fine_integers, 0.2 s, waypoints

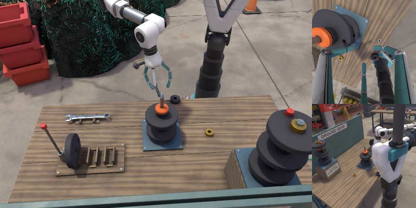R 435 -221 182, 5 21 -98, -97 -20 -9, 69, tips 0 -41 200, 35 21 199, -36 21 199. Base. Camera 1242 7 971, -65 -20 -73, -28 96 -1
43544,-22141,18179,-22904,18428,1446,6947,0,-4132,19985,3545,2055,19950,-3556,2061,19929,0,0,0

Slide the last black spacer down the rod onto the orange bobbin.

37655,-20608,13220,-25282,14621,2098,6946,0,-4127,19989,3590,2062,19948,-3616,2074,19933,-24,2,-7
